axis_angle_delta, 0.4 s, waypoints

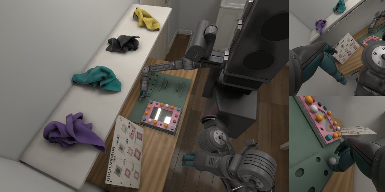R 572 -141 57, 22 27 -94, -40 90 17, 42, tips 15 18 124, 24 75 125, 6 75 125, -10 40 66. L 72 374 574, 0 0 -100, -100 0 0, 96, tips 15 12 123, 21 -106 124, 4 -106 125, -13 -107 122. Base. Camera 159 537 1250, 28 -47 -84, -93 -36 -11

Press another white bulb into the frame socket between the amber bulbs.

right position: -0.3 -0.4 0.4; rotation: 0.37 0.25 -0.90 32.3; gripper: 4.3; thumb: 0.0 0.0 0.0; index: 0.0 0.0 0.0; middle: 0.0 0.0 0.0; ring: 0.0 0.0 0.0
left position: 0.0 0.0 -0.1
base: 0.0 -0.1 0.0
